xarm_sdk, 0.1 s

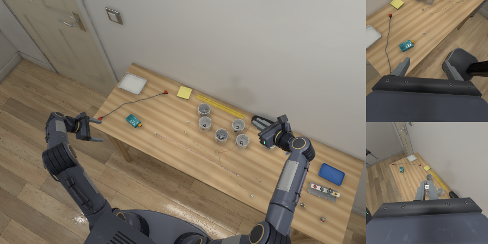R 575 -261 495, 54 64 -55, 77 -64 0, 9. L 451 440 242, 30 -53 -79, -87 -50 0, 88. Camera 60 -153 1502, 39 15 -91, 29 -96 -4
right.set_servo_cartesian([574.7, -261.3, 495.1, 180.0, -56.9, 50.3])
right.set_gripper_position(69)
left.set_servo_cartesian([450.8, 439.8, 241.8, 179.9, -37.8, -60.0])
left.set_gripper_position(682)

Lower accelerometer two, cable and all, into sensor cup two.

right.set_servo_cartesian([580.5, -224.8, 498.6, 179.8, -60.2, 48.9])
right.set_gripper_position(48)
left.set_servo_cartesian([451.0, 439.5, 241.9, 179.8, -37.8, -60.0])
